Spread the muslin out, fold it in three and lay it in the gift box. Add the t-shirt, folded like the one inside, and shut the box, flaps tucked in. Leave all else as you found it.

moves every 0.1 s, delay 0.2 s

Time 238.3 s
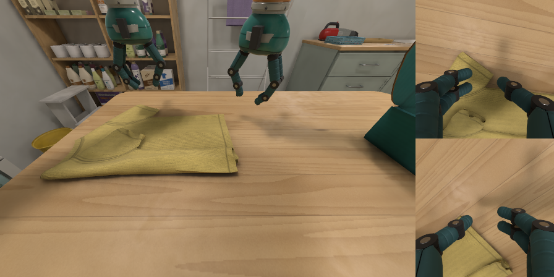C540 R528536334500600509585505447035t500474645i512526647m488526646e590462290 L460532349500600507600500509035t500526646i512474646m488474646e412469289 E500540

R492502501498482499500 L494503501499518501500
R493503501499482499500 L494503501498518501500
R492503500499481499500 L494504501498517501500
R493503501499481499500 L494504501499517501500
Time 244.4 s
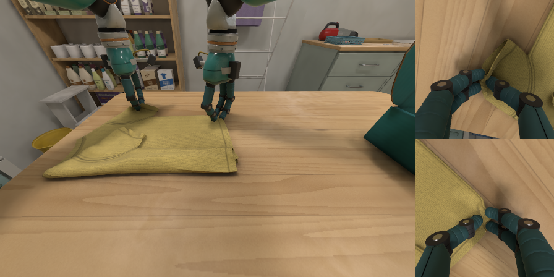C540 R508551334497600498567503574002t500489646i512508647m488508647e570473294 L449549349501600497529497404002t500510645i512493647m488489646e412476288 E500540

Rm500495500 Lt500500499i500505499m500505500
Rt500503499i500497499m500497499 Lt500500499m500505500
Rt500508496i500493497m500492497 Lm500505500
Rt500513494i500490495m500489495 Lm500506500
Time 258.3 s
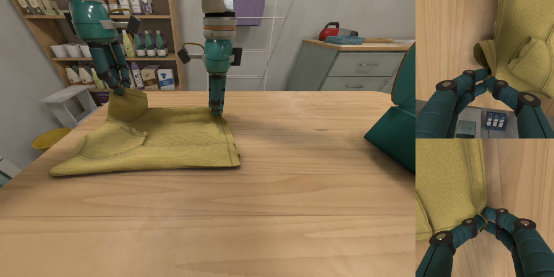C540 R507545331499600498508502600000t500492646i512505647m488505647e570470295 L450531335500600498511498401000t500508646i512497647m488496647e398466282 E500540

R500499495500497500500 L501498485499503500500
R500500497500498500500 L501499485500503499500
R500500497500497500500 L501501484500503499500
R500500496500497500500 L500502484500503500500
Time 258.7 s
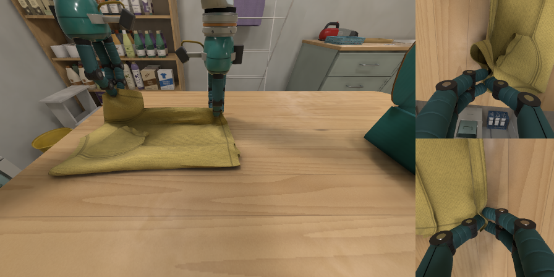C540 R507544328500600499502501600000t500492646i512505647m488505647e572469295 L450529328500600498507498400000t500508646i512497647m488496647e395465279 E500540

R500500496500498500500 L501502485500503500500
R501501496500498500500 L501502486500503500500
R500501496500497500500 L501503486500503500500
R500501497500497500500 L501505486500503500500
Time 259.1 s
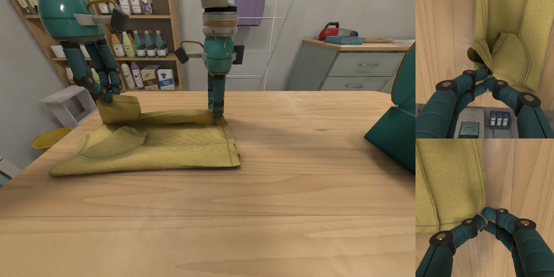C540 R507544327500600499498501600000t500492646i512505647m488505647e572469294 L451529321501600499502499400000t500508646i512497647m488496647e391465276 E500540

R500501497500498500500 L500506487500503500500
L500504492
R500501499
hold
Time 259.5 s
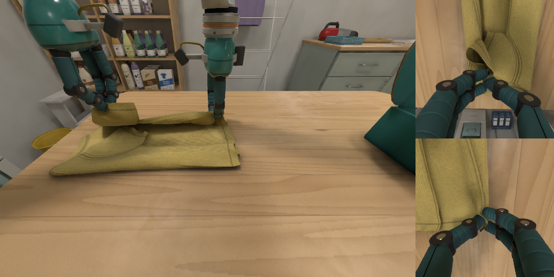C540 R508544325500600499495501600000t500492646i512505647m488505647e573469294 L451531315500600499497499400000t500508645i512497647m488496647e389465274 E500540

hold
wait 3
R500500499500499500500 L500502498499501500500
R500501498499498500500 L500505496499502500500
R500502498499497500500 L501508493499503500500
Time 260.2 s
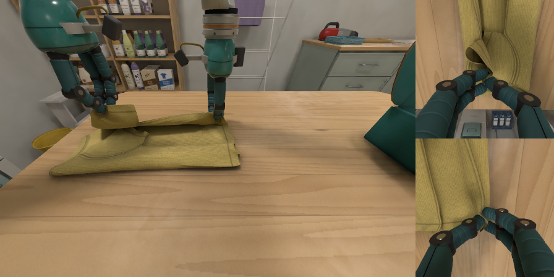C540 R508545325500600499494501600000t500492646i512505647m488505647e573469294 L451532315501600499497499400000t500508645i512497647m488496647e389465274 E500540

R500502497499497500500 L501510492499503500500
R500502496498497500500 L500511492498504500500
R501503496498497500500 L500511493498504500500
R500503497498498500500 L501511494498503500500
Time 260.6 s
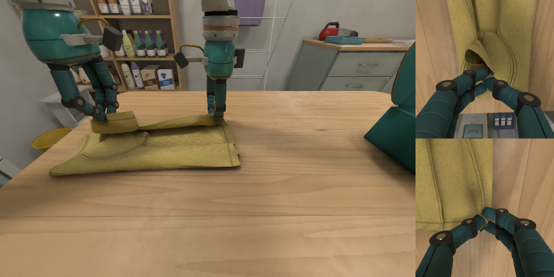C540 R507545324500600498491502600000t500492646i512505647m488505647e573469294 L451535312500600498493498400000t500508645i512497647m488496647e388467274 E500540

R500503497497498500500 L501512494498503500500
R500503498497498500500 L500513495497503500500
R500503498498498500500 L500512495497503500500
R500502498498498500500 L500509497
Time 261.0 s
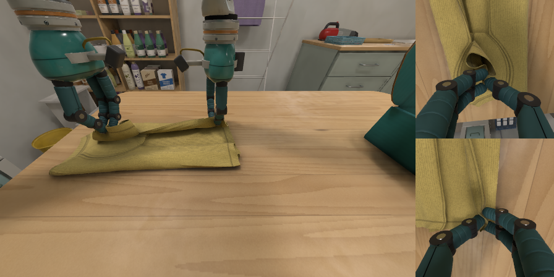C540 R508547322500600494487506599000t500492646i512505647m488505647e573470294 L451540309500600494487494401000t500508645i512497647m488496647e388469274 E500540

R500502499 L500506498499501500500
R500501500
hold
hold
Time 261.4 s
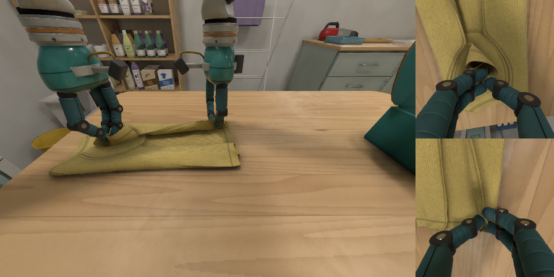C540 R508548322500600491485509598000t500492646i512505647m488505647e573471294 L452544308500600491485491402000t500508645i512497647m488496646e389471274 E500540

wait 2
R500499499497500499500t500515492i500489495m500488494 L500500500500501500500
R500499498493500498500t500503496i500500497m500499497 L500500499500502500500
R500499498491500498500t500490499i500513499m500512499 L500500499500503500500
R499499499491500499500t500485500i500517500m500516500 L500500499500503500500
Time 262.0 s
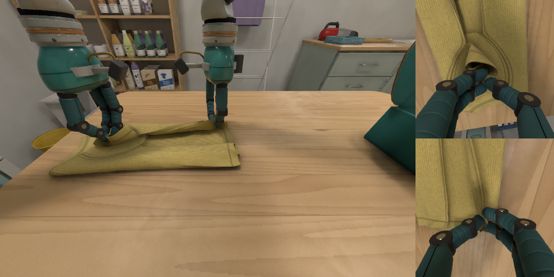C540 R508547321501599488485512598000t500492646i512505647m488505647e572471294 L451544308500600491484491402000t500508645i512497647m488496646e389472274 E500540

R500499499492500499500t500483501i500517501m500518500 L500500499
R500499498492500498500t500491501i500509501m500510500 L500500498500502499500
R500498496494501498500t500497500m500503500 L500500498500504499500
R500498495497501499500t500501500 L500500498500505500500
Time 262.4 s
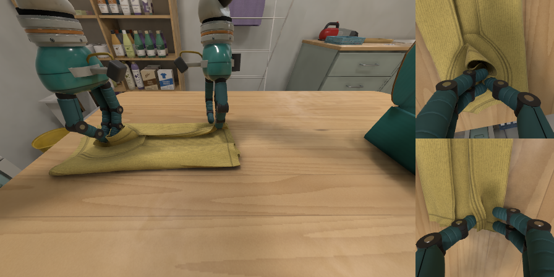C540 R508547321503597476485525596026t500477645i512521646m488521646e567473295 L452544307500600491480491402000t500508645i512497647m488496646e389471274 E500540

R501499495498501500500 L500500497500506500500
R502499494498501500500 L500500497500506499500
R501500492499502500500 L500500497500505499500
R500500491499502500500 L500500497500505500500
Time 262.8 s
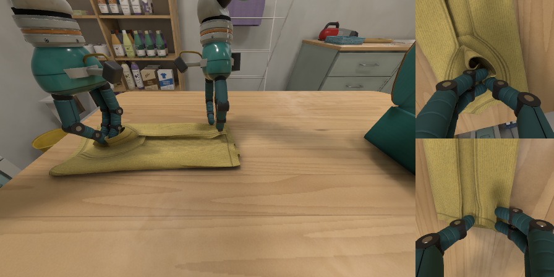C540 R508546318504595470487530595028t500477645i512522646m488522646e566473295 L452544306500600491472492404000t500508645i512497647m488496646e388471274 E500540

R501501491500502500500 L500500497500505500500
R501501491500502500500 L501500497500504499500e500496500
R501500490500502500500 L501500497500504499500
R500500490500502500500e506496500 L500500497500505500500
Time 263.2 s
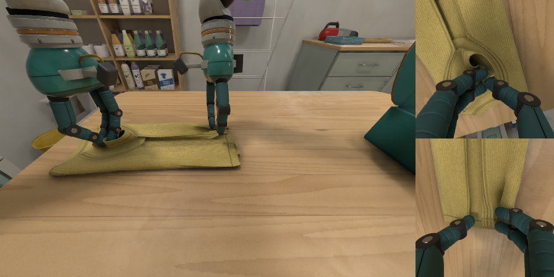C540 R508546314503595470490530595028t500477645i512522646m488522646e568474294 L452544305500600491465492407000t500508645i512497647m488496646e388471273 E500540

R500501491500502500500 L500501497500504500500
R501500492500502500500 L500500498500503500500
R501500491 L500500498500503500500
R501500491500501500500 L500500497500503500500
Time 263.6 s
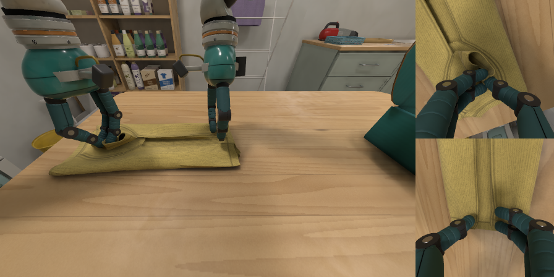C540 R508546311502595470492530595028t500477645i512522646m488522646e571473294 L452544303500600491460492409000t500508645i512497647m488496646e388470273 E500540

R501501491500502500500 L500501497500503499500
R500501492 L500501498500503499500
R500500495499501500500
hold
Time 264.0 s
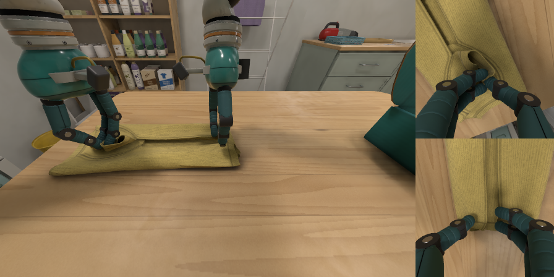C540 R509546306502595470495530595028t500477645i512522646m488522646e574473294 L452544302500600492456493411000t500508645i512497647m488496646e387470272 E500540

R500500500
hold
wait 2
R500499500501500500500 L500499499496500503500
L500499499493499505500t500495497i500504497m500501498
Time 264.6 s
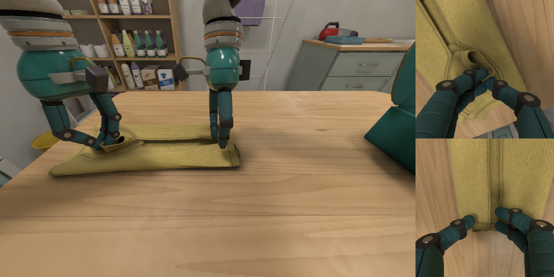C540 R509546305501595469496531595028t500477645i512522646m488522646e574473294 L452544302500600492455493411000t500508645i512497647m488496646e387470272 E500540

R501498500501501500500 L500499499492499506500t500506499i500491499m500490500
R501498500502502499500 L500499499492499506500t500514500i500483499m500483500
R501496501502503499500 L500499499492499506500t500516501i500481500m500482501
R501496501502504499500 L500499499493498506500t500511501i500487501m500488501
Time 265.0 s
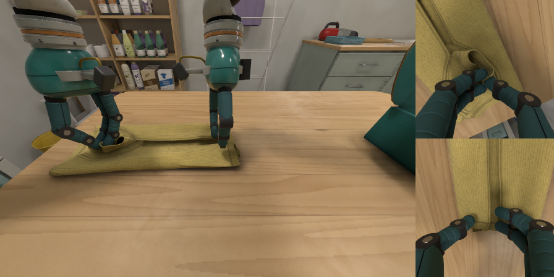C540 R509546305501595470496530595028t500477645i512522646m488522646e575472294 L452544302494598483456483412000t500509645i512495647m488495646e391471276 E500540

R501495500503505499500 L500498498495498504500t500504500i500494500
R501495500504505499500 L500498496497498502500
R501494500504505499500 L500499494498498501500
R502494500504505499500 L501499493498497501500
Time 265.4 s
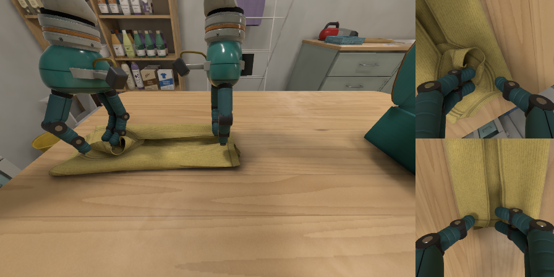C540 R509544306501596474502526596028t500477645i512522646m488522646e576470294 L451543301487596473460470413028t500523646i512478647m488478647e396471279 E500540

R502493501504505499500 L502499493499496500500
R502493501504505499500 L503499492500496500500
R501494500504506499500 L504500491500496500500
R502494500504506500500 L504500491500496500500
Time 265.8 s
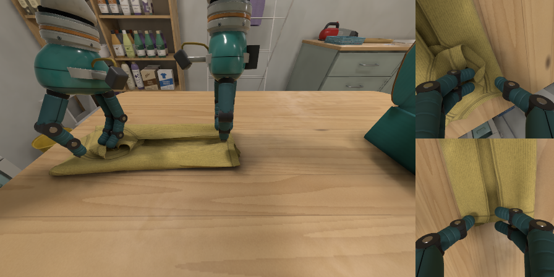C540 R510542306501598480510520597028t500477645i512522646m488522646e578468294 L452543298488595470464468412028t500523645i512478646m488478647e395471279 E500540

R502494501504505500500 L504499492500495500500
R501494501504505500500 L504499491499495500500
R501495500503504499500 L503500491499496500500
R501496500503504499500 L502500491500497500500
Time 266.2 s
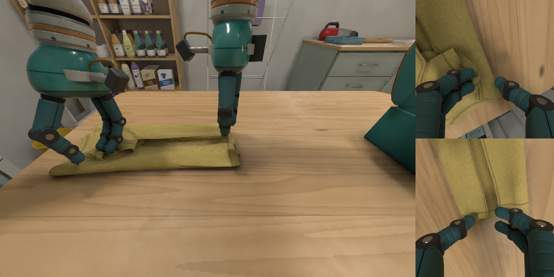C540 R511539307500599486518514597028t500477645i512522646m488522646e580465293 L454542294489595470470468410028t500523645i512478646m488478647e394472278 E500540

R501497501503503500500 L502499491500497500500
R501497501502503500500 L502500491500497500500
L502500491500497500500
R500499500 L501500491
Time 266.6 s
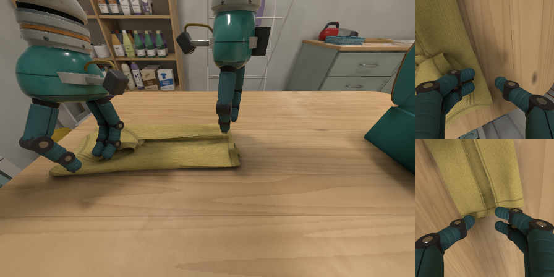C540 R511537307500600490524509597028t500477645i512522646m488522646e582463293 L455542290491595469475467409028t500523645i512478646m488478647e393472278 E500540

L500500494500499499500
hold
hold
hold
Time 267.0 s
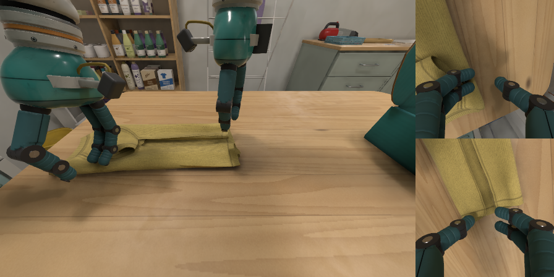C540 R511536307500600491526509596028t500477645i512522646m488522646e582463293 L455542287492595469478468408028t500523645i512478646m488478647e392472276 E500540

R503498499501504500500 L500497499
R506496498502508500500 L500493498501499501500
R509493498502512499500 L501489498503498501500
R512492498502514499500 L501488498503498501500
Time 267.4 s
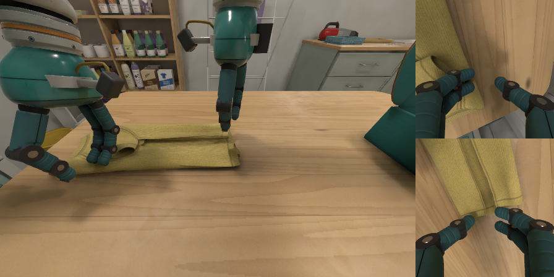C540 R512536307500600491528508596028t500477645i512522646m488522646e582463293 L455542286493595468478468408028t500523645i512478646m488478647e392472276 E500540

R514493497502515499500 L500488498503497501500
R515494497502516499500 L500488499504495501500
R515494496502516499500 L501489501505493501500
R516494496502515499500 L503490502505492502500
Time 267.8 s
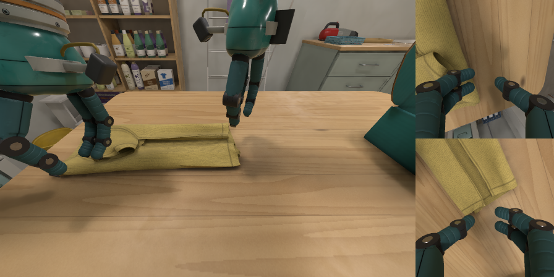C540 R517533306500600494546505588028t500477645i512522646m488522646e588460291 L455537286492596472482471406028t500523645i512478646m488478647e391469276 E500540

R517495496501515500500 L505490504506490502500
R517495496501515500500 L507490506506488502500
R516495495501514500500 L508491506506486501500e503491503
R515496495501513499500e513492492 L509492507506486501500
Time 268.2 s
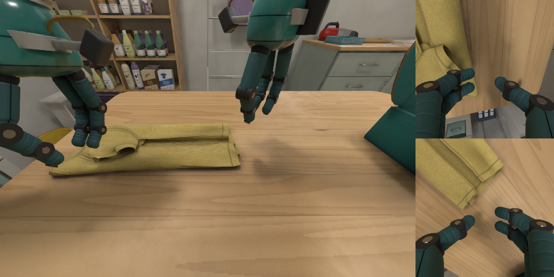C540 R524530304500600497566502575028t500477645i512522646m488522646e595458288 L456532287493598480494479402028t500523645i512478646m488478647e390466275 E500540

R514497496501511499500e512492492 L509493508506486500500
R513497497501510500500 L510494508506485500500
R513499496500509500500 L510497508505485500500
R512498496501508500500 L510496509505485500500
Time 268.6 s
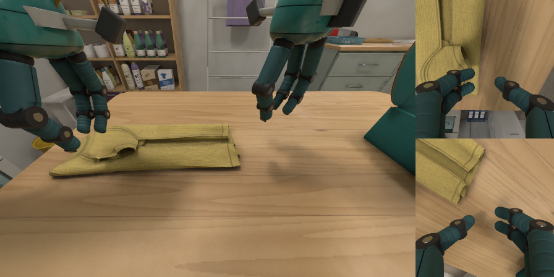C540 R530529302500600499579500561028t500477645i512522646m488522646e601455284 L460529290495599487515488402028t500523645i512478646m488478647e392463276 E500540

R511498496501507500500 L509497509505485499500
R511499497500507500500 L509498509505486499500
R510499497500506500500 L509498509504485499500
R510500497500506500500 L509498509504486499500
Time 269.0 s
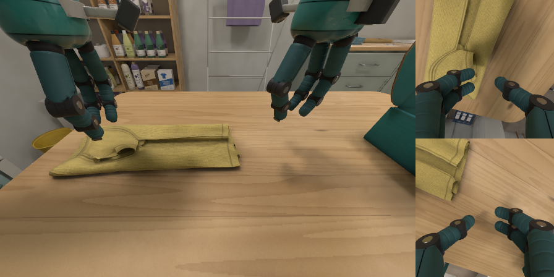C540 R536528301500600500586500550028t500477645i512522646m488522646e606454281 L464527294498600494537495407028t500523645i512478646m488478647e394462278 E500540

R507500498500504500500 L507499507503489499500
R505500499500502500500 L505500504502493499500
R502500499500501500500 L502500502
hold
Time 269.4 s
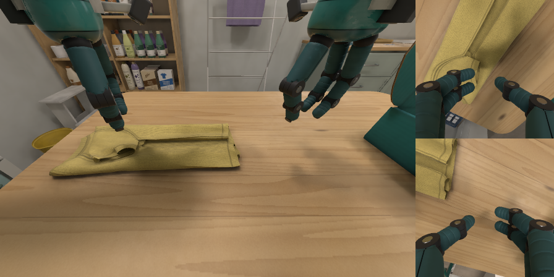C540 R539528299500600500590500543028t500477645i512522646m488522646e610454279 L468527297500600499555499417028t500523645i512478646m488478647e396463280 E500540

hold
R501500500500501500500 L507500502500496500500t500505500i500496500m500496500
R503500499500502500500 L514501504500491500500t500506500i500494500m500494500
R505500498500504500500 L521502505500488499500
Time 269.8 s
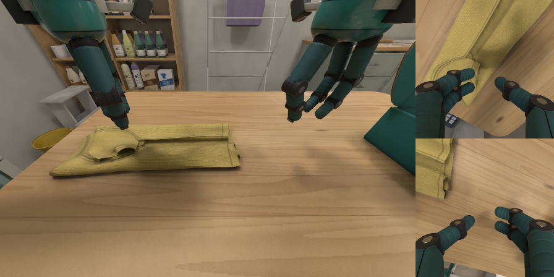C540 R540528299500600500591500542028t500477645i512522646m488522646e610454278 L469527298500600500557500418028t500523645i512478646m488478647e396463280 E500540

R505499498500505500500 L526503506500485499500
R505499498500505500500 L528504507500483499500
R505500498500505500500 L528505507500483500500
R505500497500505500500 L527506507500483500500
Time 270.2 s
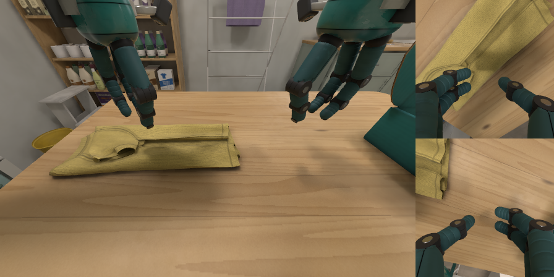C540 R542528299500600500593500537028t500477645i512522646m488522646e612453277 L477527300501600500571499429039t500529645i512472646m488472647e404465285 E500540

R505499497500506500500 L526506507501483500500
R505499497500505500500 L525507506501483499500
R505499497500505500500 L525508506500483499500
R505500497500505500500 L524509506500483500500
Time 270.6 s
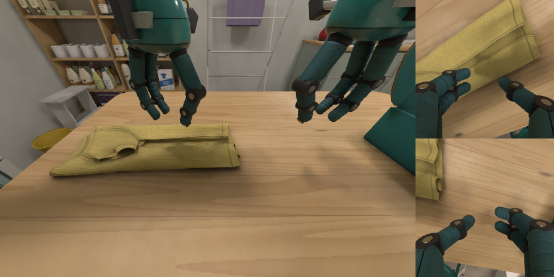C540 R544527297500600500596500530028t500477645i512522646m488522646e614453275 L489530303501600500587499450040t500529645i512472646m488472647e415468290 E500540

R505500497500505500500 L523510505500483502500
R506499497500505500500 L522512505500483503500
R505499497500504500500 L522514505501483503500
R505499496500504500500 L521515505501484503500
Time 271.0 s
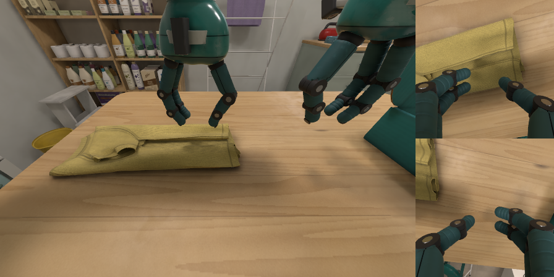C540 R546527296500600500597500522028t500477645i512522646m488522646e616453274 L500534306500600500597500474040t500529645i512472646m488472647e426471293 E500540

R505499496500504500500 L519516505501485504500
R504499498500504500500 L515512504501488503500
R502500499 L509507502501493502500
L504504501501497501500
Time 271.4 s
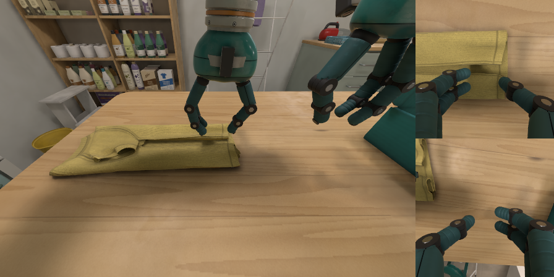C540 R548527295500600500599500516028t500477645i512522646m488522646e618452272 L509540308495600499600505498040t500529645i512472646m488472647e438474294 E500540

hold
hold
hold
L504511501
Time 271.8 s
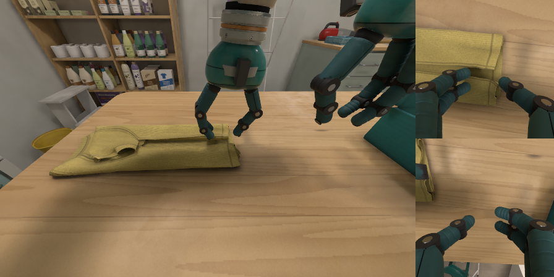C540 R549527294500600500599500514028t500477645i512522646m488522646e618452271 L511542308493600500600507505040t500529645i512472646m488472647e442475294 E500540

L507521502
L506516501
hold
hold
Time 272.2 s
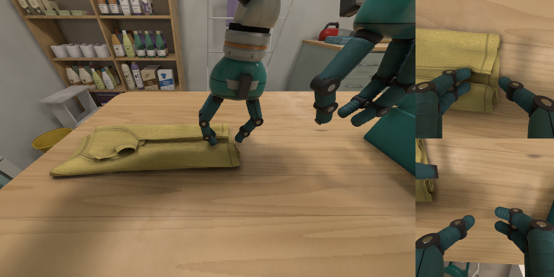C540 R549527294500600500599500514028t500477645i512522646m488522646e618452271 L513548309493600500600507505040t500529645i512472646m488472647e444478294 E500540

hold
L500502500
L500504500
hold
hold
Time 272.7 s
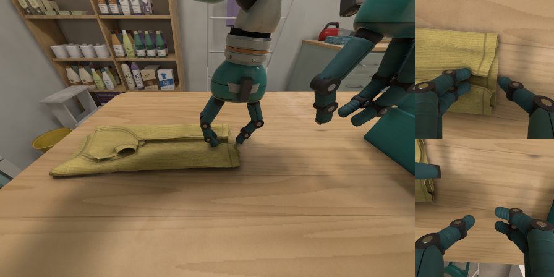C540 R549527294500600500599500514028t500477645i512522646m488522646e618452271 L513548309493600500600507505040t500529645i512472646m488472647e445479294 E500540

hold
L500502500
Lt500501500
Lm500501499
Lt500502501
hold
Lt500498501i500504500m500504500
L498502500t500496500i500505500
L497502500t500495500m500504500
L496502500t500495500i500505500m500504500
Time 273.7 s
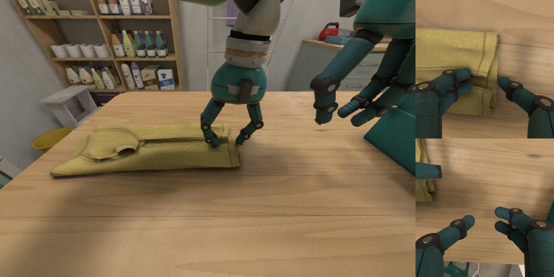C540 R549527294500600500599500514028t500477645i512522646m488522646e618452271 L514549309494600500600506505037t500528645i512473646m488474646e445479294 E500540

L496502499t500495500i500505500m500504500
L496502499t500495500i500505500m500504500
L496502500t500495500i500505500m500504500
L496502500t500495500i500505500m500504500
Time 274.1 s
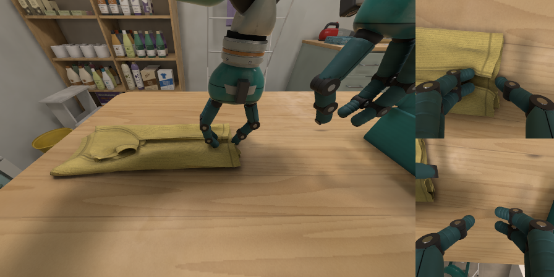C540 R549527294500600500599500514028t500477645i512522646m488522646e618452271 L512549309494600500600506505028t500523645i512478646m488478646e444479294 E500540

L496502499t500495500i500505500m500504500
L496502500t500495500i500505500m500504500
L497502500t500495500i500504500m500504500
L497502500t500495500i500504500
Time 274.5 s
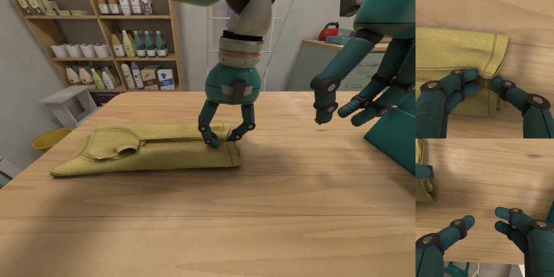C540 R549527294500600500599500514028t500477645i512522646m488522646e618452271 L511549309493600500600507505017t500517645i512483646m488483646e443479294 E500540

L497502500t500495500i500504501m500503501
R500500500 Lt500495500i500504501m500503501
Lt500495500i500504501m500504501
L499502500t500495500i500505500m500505500
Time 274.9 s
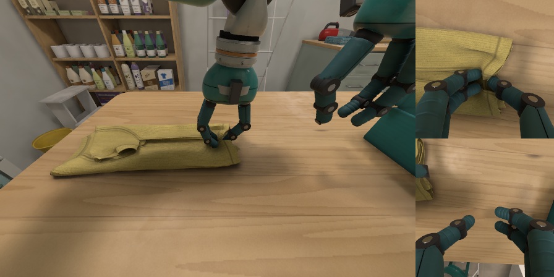C540 R549527294500600500599500514028t500477645i512522646m488522646e618452271 L510549309493600500600507505008t500512646i512487646m488487646e442479294 E500540

Lt500494500i500501500m500506500
Lt500493499m500506499
Lt500498499m500507500
Lt500494497i500504499m500505498
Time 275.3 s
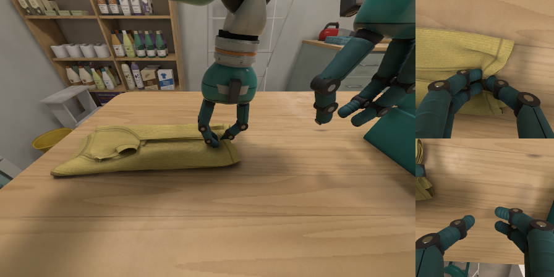C540 R549527294500600500599500514028t500477645i512522646m488522646e618452271 L509549309493600500600507505002t500509647i512489647m488490648e441479294 E500540

Lt500488494i500509497m500510496
Lt500482491i500513495m500514493
Lt500480490i500514494m500515493
hold
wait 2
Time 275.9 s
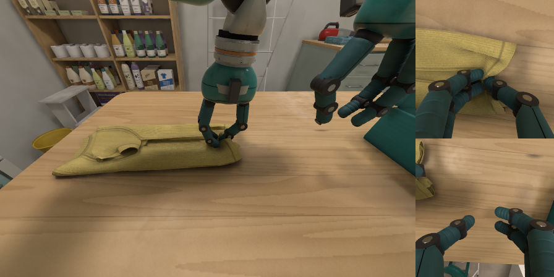C540 R549527294500600500599500514028t500477645i512522646m488522646e618452271 L509549309493600500600507505000t500507646i512491646m488492647e441479294 E500540

hold
L499494499499500498500
L498485500499500496500
L496481501500500496500
L495481500500500496500
L492483499500500496500
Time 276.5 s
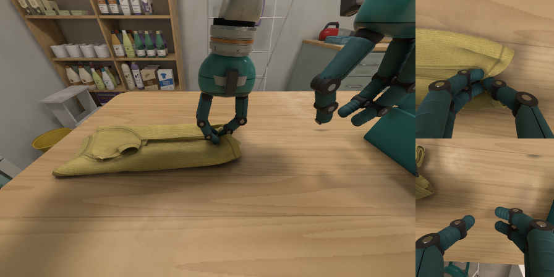C540 R549527294500600500599500514028t500477645i512522646m488522646e618452271 L509545309496600499600504505000t500506646i512491646m488492647e439477294 E500540

L491483499500500496500
L489484499500500496500
L488485500500500496500
L486486499499500496500
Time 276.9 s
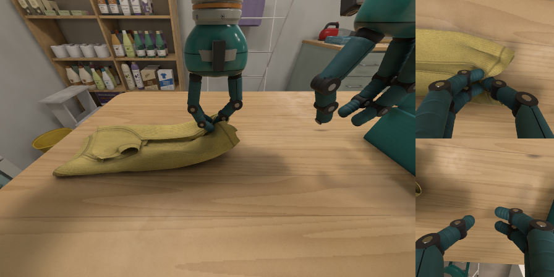C540 R549527294500600500599500514028t500477645i512522646m488522646e618452271 L505537309502600500600498505000t500506646i512491646m488492647e432474294 E500540

L484486499499500495500
L482487500500500495500
L481488499500500496500
L481489499500500496500
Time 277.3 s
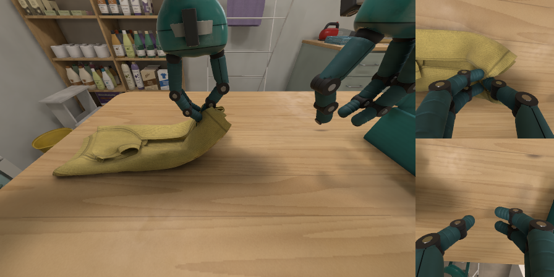C540 R549527294500600500599500514028t500477645i512522646m488522646e618452271 L499531308509600500599491505000t500506646i512491646m488492647e422471292 E500540

L480490499500500496500
L478491499499501496500
L477492499499501496500
L476493499500500496500
